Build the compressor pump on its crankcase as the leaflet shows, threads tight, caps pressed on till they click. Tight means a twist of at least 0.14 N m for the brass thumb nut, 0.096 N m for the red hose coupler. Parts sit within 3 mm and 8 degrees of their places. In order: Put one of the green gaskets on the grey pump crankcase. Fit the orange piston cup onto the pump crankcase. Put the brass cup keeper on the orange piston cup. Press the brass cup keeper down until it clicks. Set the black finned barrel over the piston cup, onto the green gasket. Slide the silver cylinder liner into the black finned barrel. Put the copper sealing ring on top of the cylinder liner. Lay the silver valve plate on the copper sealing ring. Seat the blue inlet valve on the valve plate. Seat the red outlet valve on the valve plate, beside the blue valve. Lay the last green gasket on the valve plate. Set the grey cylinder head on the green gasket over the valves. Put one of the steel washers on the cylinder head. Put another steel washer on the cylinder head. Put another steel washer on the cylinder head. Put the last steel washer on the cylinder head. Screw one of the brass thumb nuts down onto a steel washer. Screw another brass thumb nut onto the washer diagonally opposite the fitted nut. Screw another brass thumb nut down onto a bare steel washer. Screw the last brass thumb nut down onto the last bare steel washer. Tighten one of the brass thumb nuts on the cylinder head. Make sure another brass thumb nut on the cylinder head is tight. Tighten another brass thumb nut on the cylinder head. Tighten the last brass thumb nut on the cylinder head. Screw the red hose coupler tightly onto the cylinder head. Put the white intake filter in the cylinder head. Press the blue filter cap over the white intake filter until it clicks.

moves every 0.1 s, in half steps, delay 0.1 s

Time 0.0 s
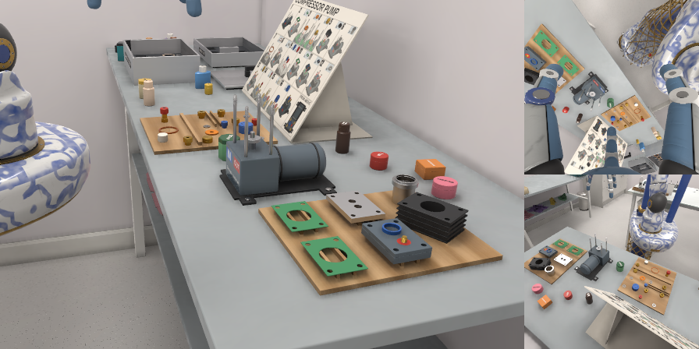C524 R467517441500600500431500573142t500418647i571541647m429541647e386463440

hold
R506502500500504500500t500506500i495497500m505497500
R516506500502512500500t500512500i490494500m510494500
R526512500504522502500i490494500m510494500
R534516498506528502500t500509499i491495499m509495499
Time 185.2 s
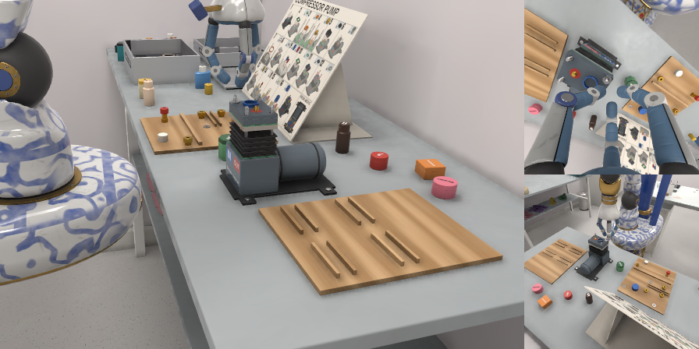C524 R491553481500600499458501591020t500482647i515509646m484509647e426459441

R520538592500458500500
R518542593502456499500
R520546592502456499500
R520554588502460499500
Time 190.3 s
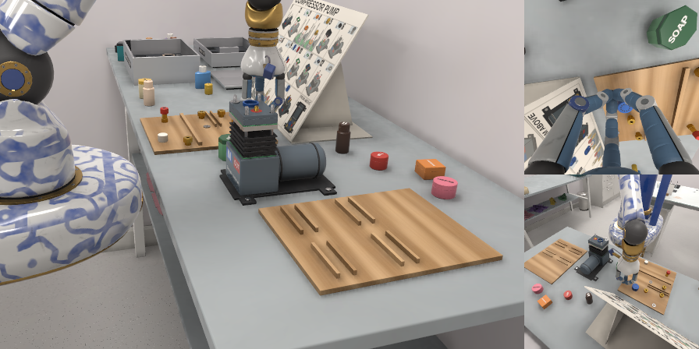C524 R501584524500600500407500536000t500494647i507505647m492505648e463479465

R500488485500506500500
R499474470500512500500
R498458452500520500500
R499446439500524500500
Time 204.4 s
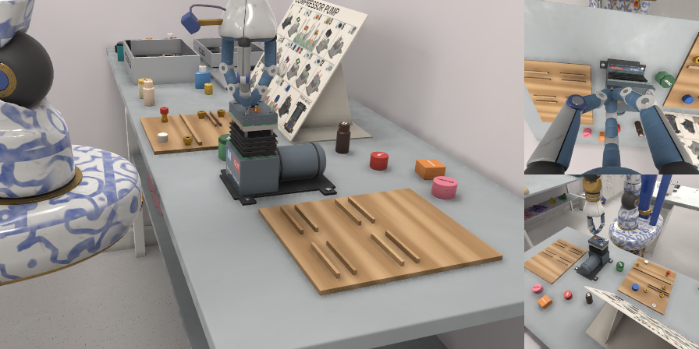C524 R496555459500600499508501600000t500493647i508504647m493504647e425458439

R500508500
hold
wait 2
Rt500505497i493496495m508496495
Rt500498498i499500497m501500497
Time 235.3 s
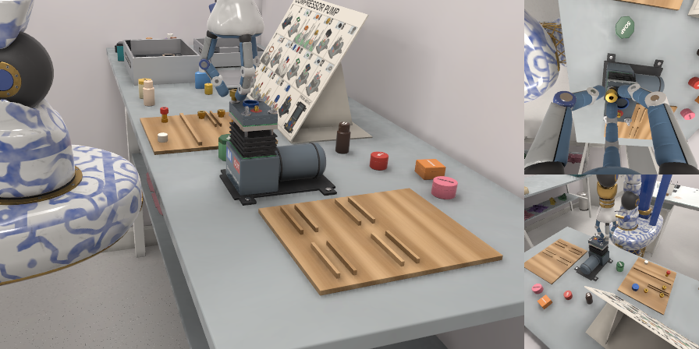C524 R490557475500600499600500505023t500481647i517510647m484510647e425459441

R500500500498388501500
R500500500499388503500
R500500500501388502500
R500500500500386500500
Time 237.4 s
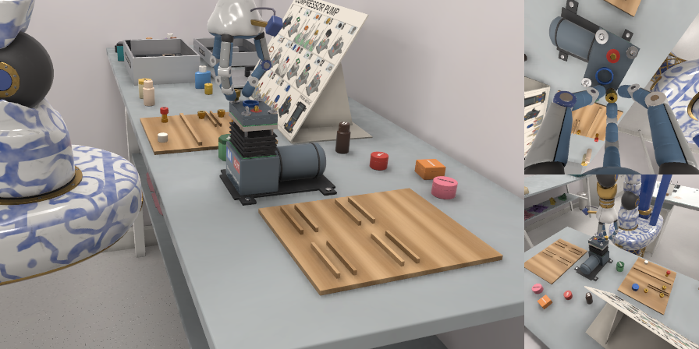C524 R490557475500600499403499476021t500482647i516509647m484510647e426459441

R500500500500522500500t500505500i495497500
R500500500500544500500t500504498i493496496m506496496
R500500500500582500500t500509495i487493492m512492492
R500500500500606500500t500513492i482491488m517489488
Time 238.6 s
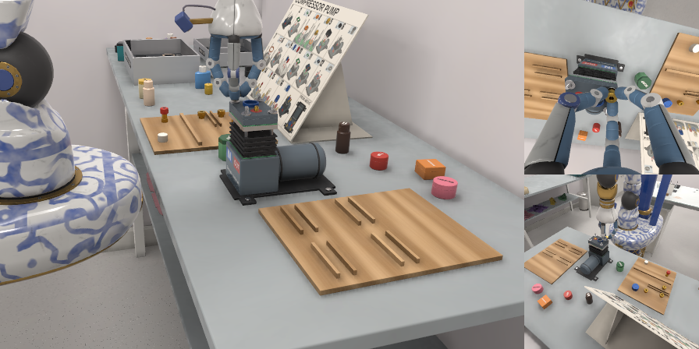C524 R490557475500600499499501600012t500486646i512507646m489508646e426459441

R499498498500612500500
R499498498500612500500m514488491
R499498498502614499500
R499498498502614499500
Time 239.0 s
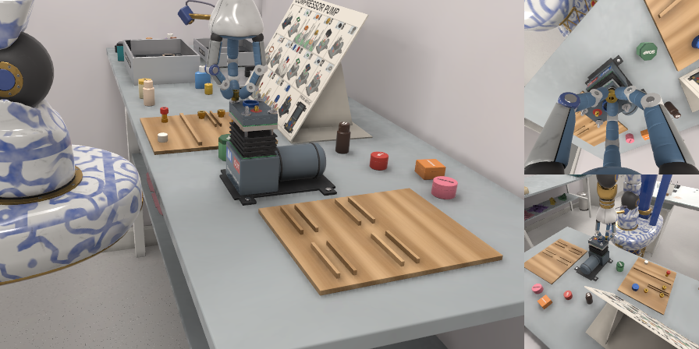C524 R490557475499600499582501557012t500486646i512507646m489508646e426459441

R499498498500614500500
R499498498500614500500
R499498498500612500500
R500498500500612500500
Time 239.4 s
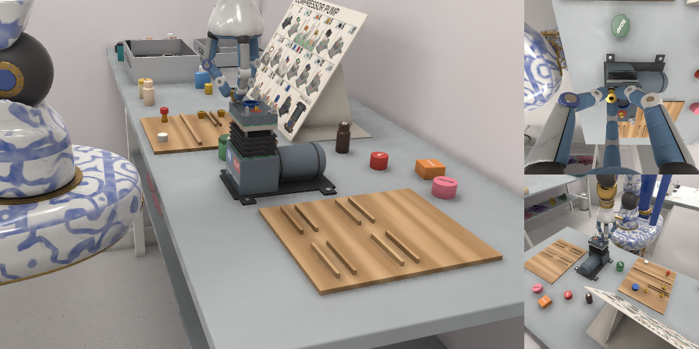C524 R490557475500600499596500473012t500486646i512507646m489508646e426459441

R500498500500614500500m513488491
R498498501499614498500
R498498501499612498500
R500498500502612499500
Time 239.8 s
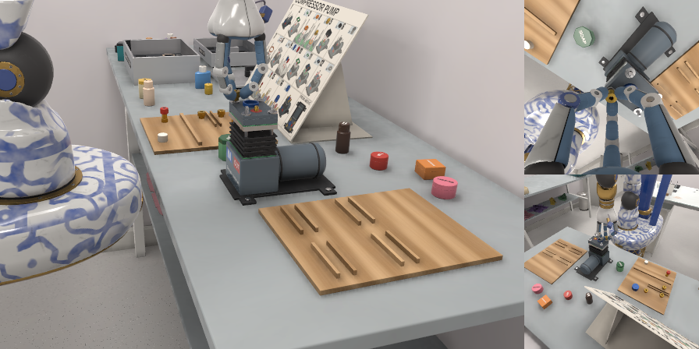C524 R490557475499600499541499409012t500486646i512507646m489508646e426459441

R500498500502614499500
R500498500499614498500
R500498500500612500500
R500498500500586500500
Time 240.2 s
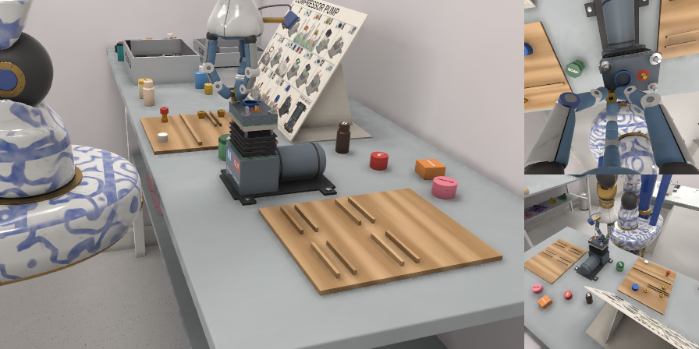C524 R490557475500600499457499410012t500486646i511507646m489507646e426459441

R500498500500542500500
Rt500513493i486491491m513487490
hold
hold
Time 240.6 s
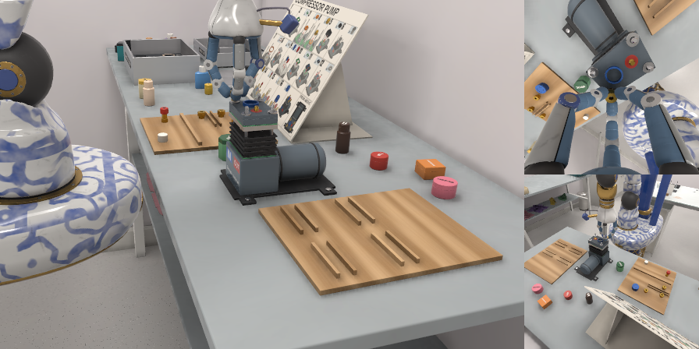C524 R490557475499600499425499433012t500486646i511507646m489507646e425459441

hold
hold
R501496502
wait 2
R500496500500494500500t500506497i492495496m507494496
R500496500500488500500t500499500i499500500m501500500
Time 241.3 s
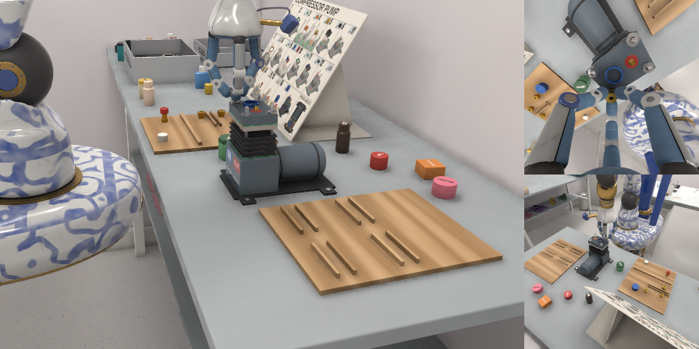C524 R490557475499600499426499433012t500486646i512507646m488507646e426459441

R501496502500484500500i501501500m499501500
R501498502500474500500t500499500i501501500m499501500
R500498500500438500500t500498500i501500499m498501499
R500498500500404500500t500497500i502500499m498501499
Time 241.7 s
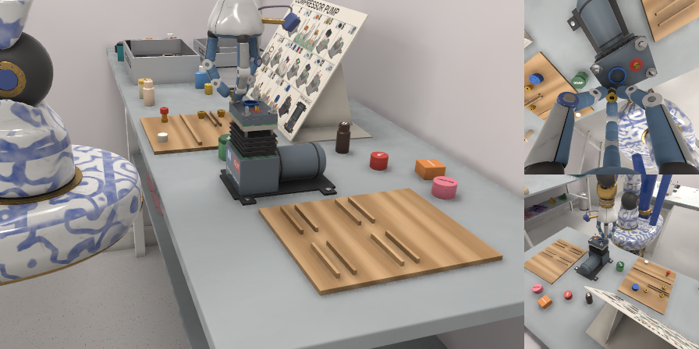C524 R490557475499600499441499419016t500484646i514509647m486508647e426459441

R500500500500390500500
R500500500500388500500t500499500
R499500498500388500500i501501500m499501500
R499500498500386500500i501501500m499500500
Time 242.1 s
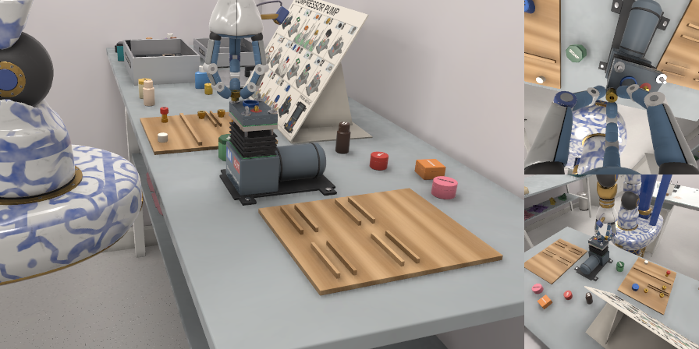C524 R490557475500600499520499402020t500481647i515509646m485509646e425459441

R500500500500386500500
R500500500498388501500t500499500
R500500500498388501500
R500500500501386502500
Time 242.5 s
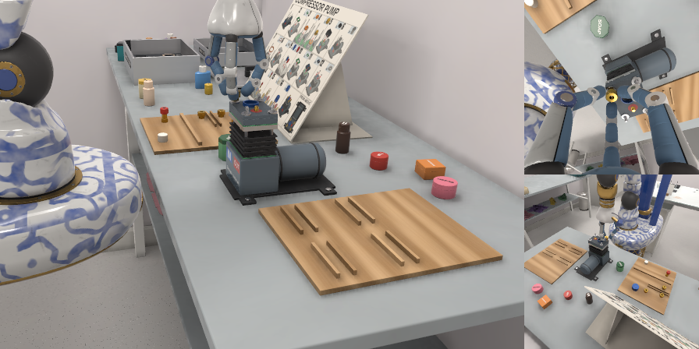C524 R490557475500600499588500452021t500481647i516509646m484509646e425459441

R500500500501386502500
R502500499500388500500
R502498499500388500500
R500498500498388501500
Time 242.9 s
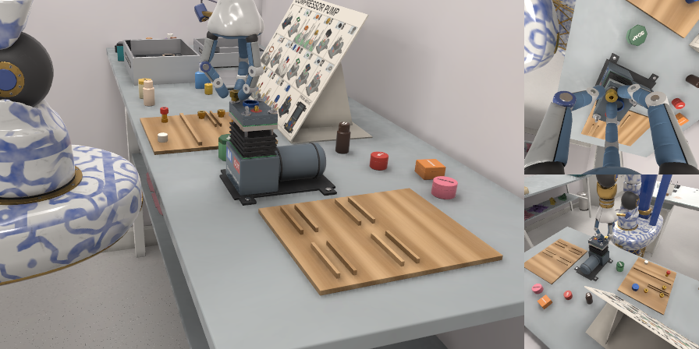C524 R490557475500600500593500536022t500481647i516510646m484509646e425459441

R500500500498386501500
R500500500500386500500
R500500500500388500500
R500500500500388500500
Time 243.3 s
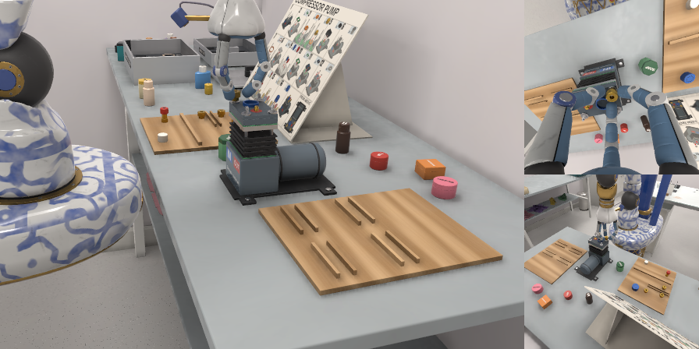C524 R490557475500600499542501591022t500481647i516510646m484509646e425459441

R500500500500386500500
R500498500498386501500
R500498500498388501500
R500500500500388500500
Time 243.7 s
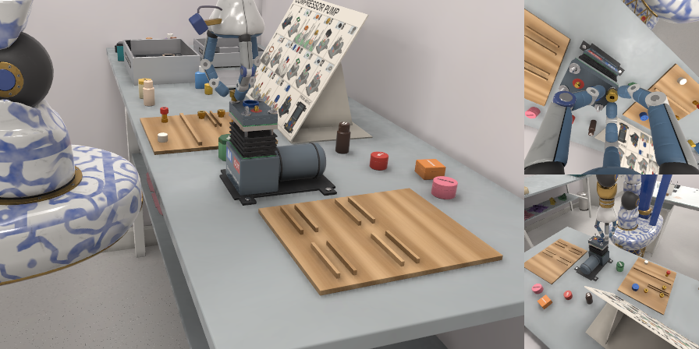C524 R490557475500600499448501586022t500481647i516510646m484509646e425459441

R500500500500386500500
R500500500500386500500
R500500500500388500500
R499500498500396500500
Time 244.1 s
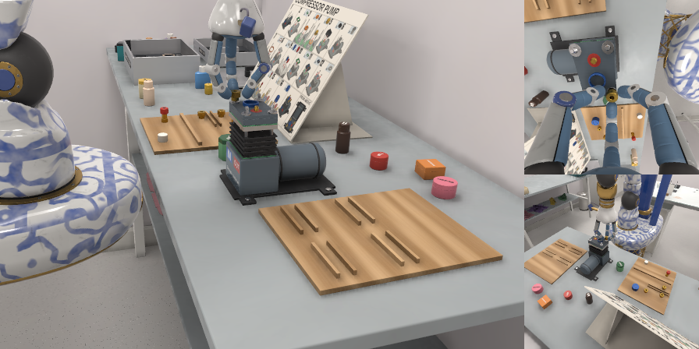C524 R490557475500600499401500516022t500481647i516510646m484509646e426459441

R499498498500436500500
R500498500500478500500
hold
hold
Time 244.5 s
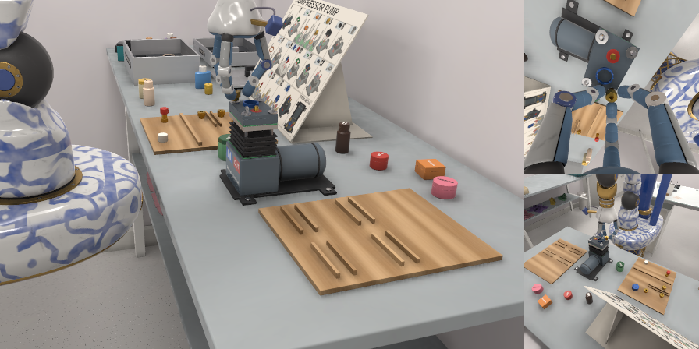C524 R490557475500600499403500476022t500481647i516510646m484509646e425459441

hold
R500500500
R500502500
hold
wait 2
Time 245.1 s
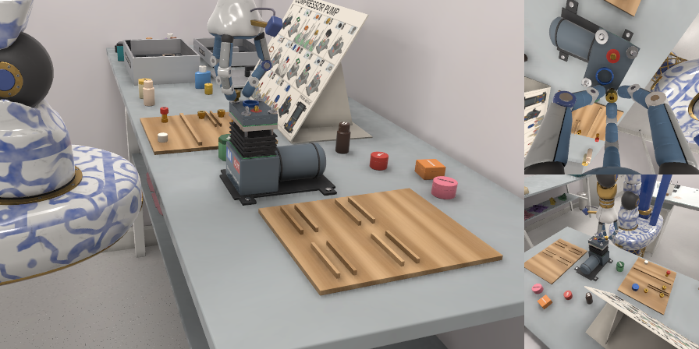C524 R490557475500600499403500477022t500481647i516510646m484509646e425459441

R500500500500504500500t500505500i497498500m503498500
R500500500500508500500
R499500498500516500500t500505500i496498500m503498500
R499500498500530500500t500505500i496498500m504498500
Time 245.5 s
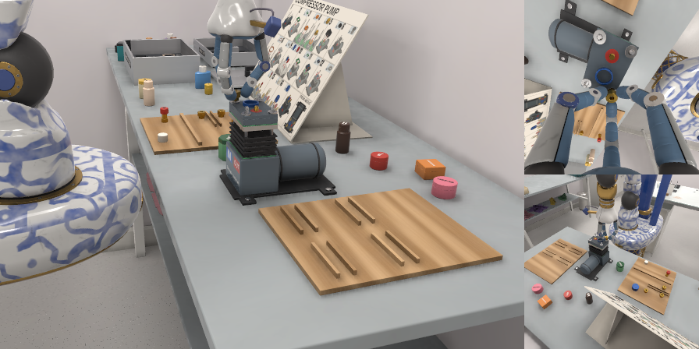C524 R490557475500600499402500481016t500484647i514508646m486508646e425459441

R498500501500564500500t500500499i496498500m499500500
R500500500500596500500t500503498i497498498m503498498
R500500500500610500500t500508496i491495495m509494495
R500500500500612500500t500513494i485493491m515490491
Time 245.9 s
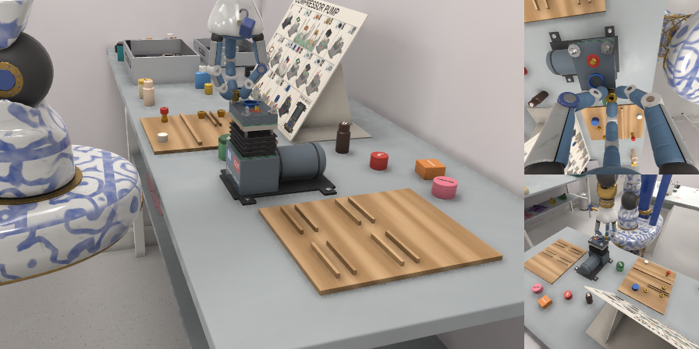C524 R490557475500600499407500536014t500485646i513507647m487509646e425459441

R500500500500612500500t500513494i484493491m516489491
R500498500500614500500i484493491m515489491
R500498500500614500500m514489491
R500500500500612500500
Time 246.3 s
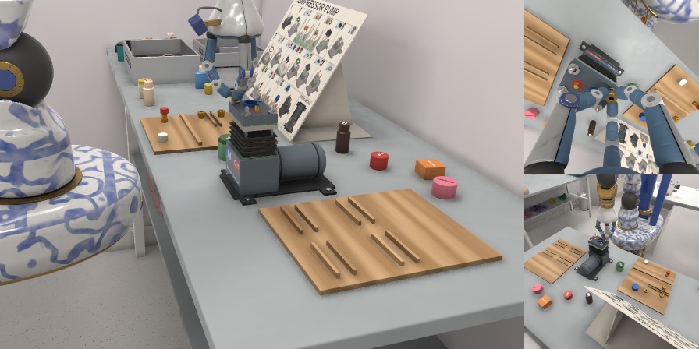C524 R490557475499600499468501595012t500487646i512507646m488508646e425459441

R500498500500612500500
R502498499500614500500
R502500499501614497500
R499498498501614497500
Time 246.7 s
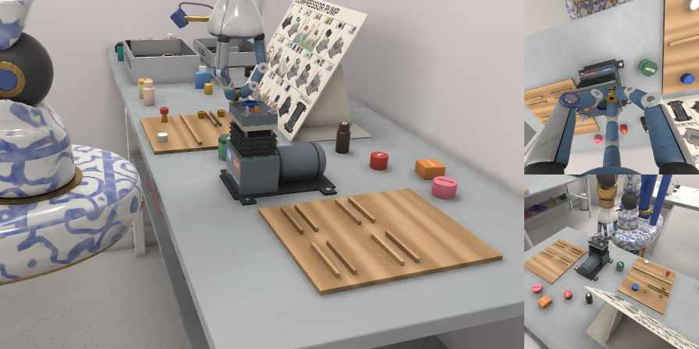C524 R490557475499600499551501586012t500487646i512507646m488508646e426459441

R499498498500614500500
R501500497500612500500
R501498497500612500500
R499498498502614499500i484493491m513488491
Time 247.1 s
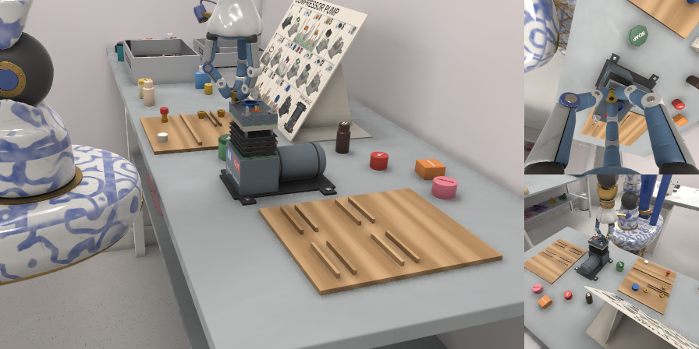C524 R490557475500600499596501527012t500487646i512507646m488508646e425459441

R499500498502614499500
R499498498500612500500
R499498498500612500500
R499500498500614500500
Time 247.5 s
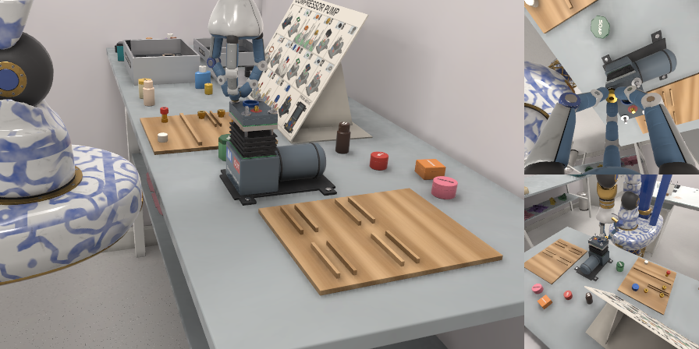C524 R490557475499600499576500435012t500487646i512507646m488508646e426459441

R499498498500614500500
R499498498500612500500
R497498499499612498500
R497498499499614498500
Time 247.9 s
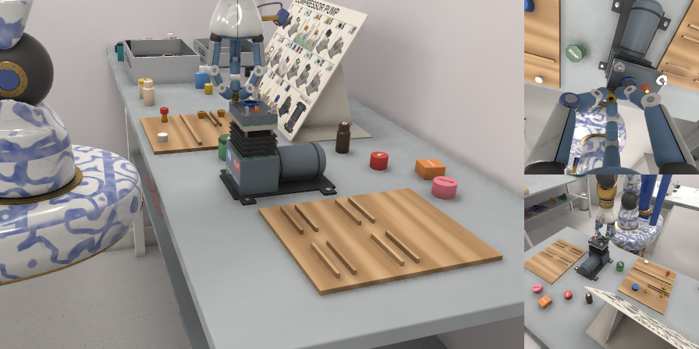C524 R490557475499600499500499400012t500486646i512507646m488507646e426459441

R497500499500614500500
R497500499500606500500
R497498499500564500500
R498498501500522500500
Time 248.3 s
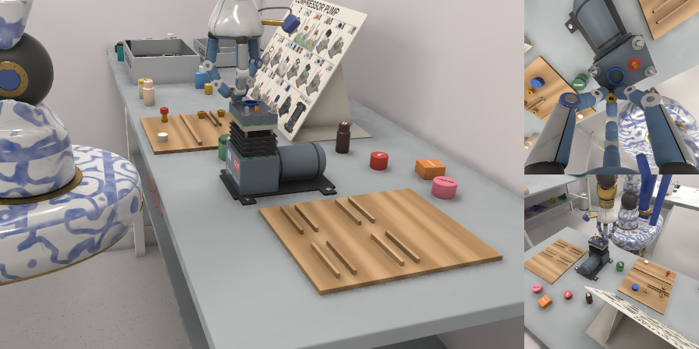C524 R490557475499600499428499430012t500486646i512507646m488507646e426459441

hold
hold
R498498501500492500500t500509495i488495493m510491493
R498498501500486500500t500503499i496498498m504497498
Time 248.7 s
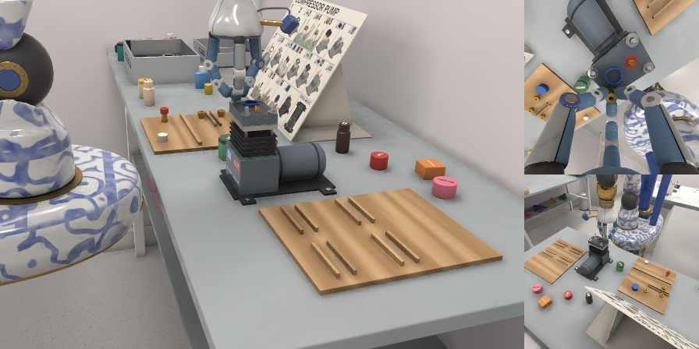C524 R490557475499600499425499434012t500486646i512507646m488507646e426459441

R498498501500482500500t500499500i501500500m500501500
R498500501500472500500t500499500i501501500m499501500
R498500501500438500500t500498500i501501500m499501500
R500500500500404500500t500498500i501501500m498501500
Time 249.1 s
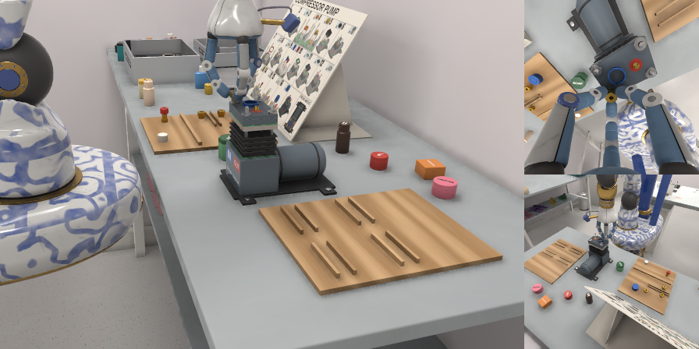C524 R490557475500600499441499419016t500484647i513508646m486508646e425459441

R500500500500390500500i502501500m498502500
R500500500500386500500
R500498500500386500500m499500500
R500498500498388501500t500499500
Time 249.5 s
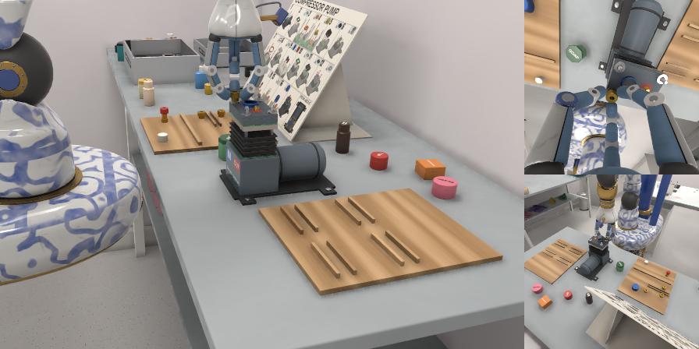C524 R490557475500600499521499402020t500482647i515509646m484509646e425459441

R500500500498388501500i501500500m499500500
R502500499501386502500t500499500
R501500497501386502500
R500500500500386500500t500499500
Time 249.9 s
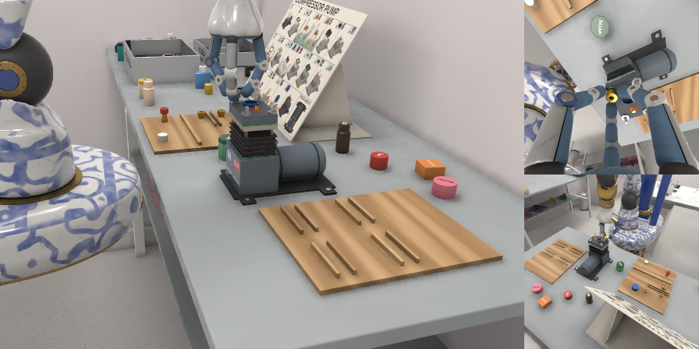C524 R490557475500600499588500453021t500481647i516509647m484509646e425459441

R498500501500386500500
R500500500498388501500
R500500500498388501500
R500500500500386500500
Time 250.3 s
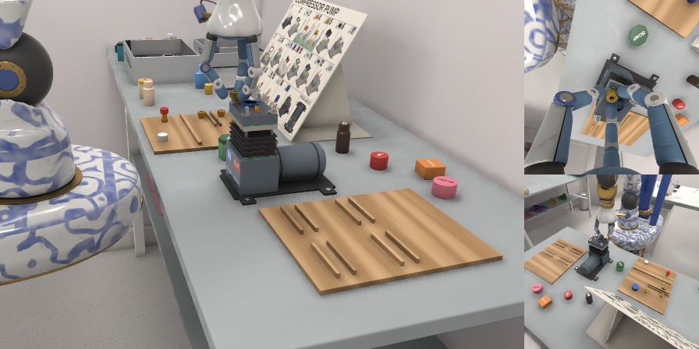C524 R490557475500600499593501537022t500481647i516509647m483509646e425459441

R500498500500386500500
R500498500498388501500
R500500500498388501500
R500500500500386500500
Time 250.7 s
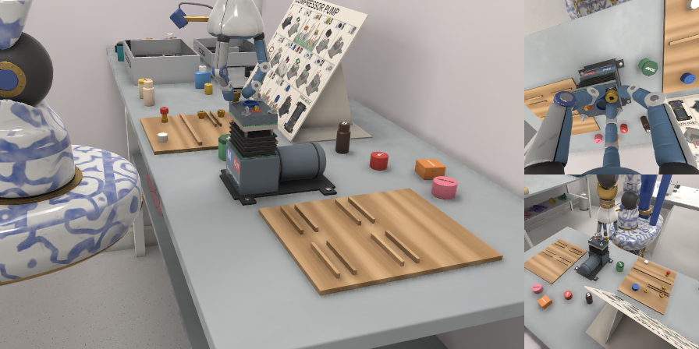C524 R490557475500600499532501595022t500481647i516509647m483509646e425459441

R500500500501386502500
R500500500498388501500
R502500499500388500500
R500498500500386500500
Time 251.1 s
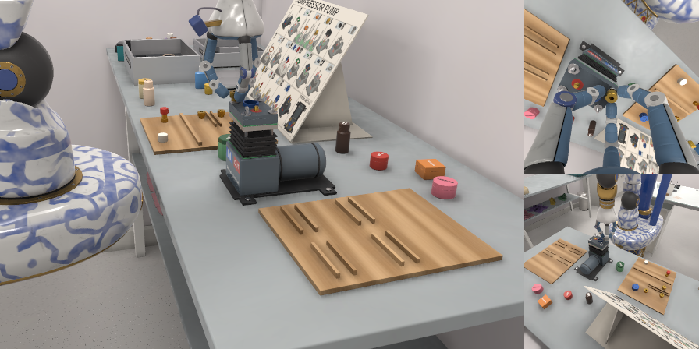C524 R490557475500600499458501591022t500481647i516509647m483509646e426459441

R500498500500386500500
R500500500500386500500
R500500500500388500500
R500500500498396501500
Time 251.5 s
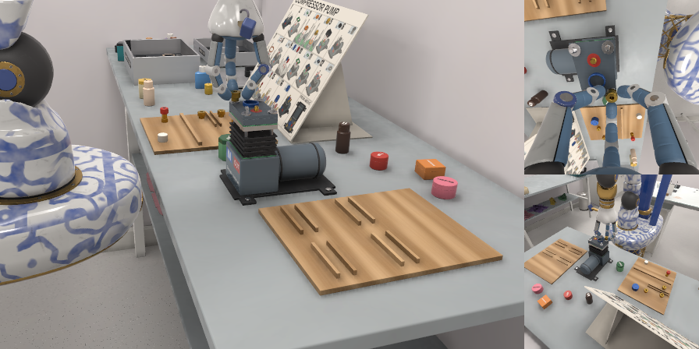C524 R490557475500600500401500515022t500481647i516509647m483509646e426459441

R500500500500434500500
hold
hold
hold
